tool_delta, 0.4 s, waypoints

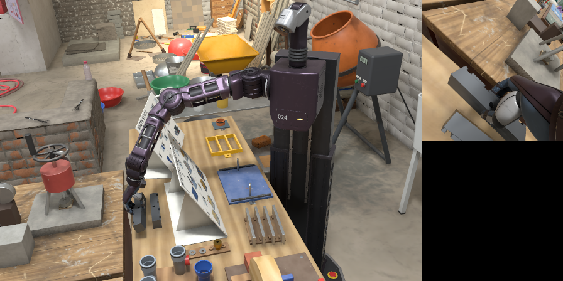R -331 956 1227, 37 92 8, -91 38 -17, 28, tips 15 23 104, 21 64 106, 4 63 105, -10 56 102, -23 59 91. Base. Camera 1031, -3 48 88, 100 6 0

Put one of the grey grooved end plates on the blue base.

R543434362468500481486t503540476i497471489m500487496r501494498l500497500 B500500500
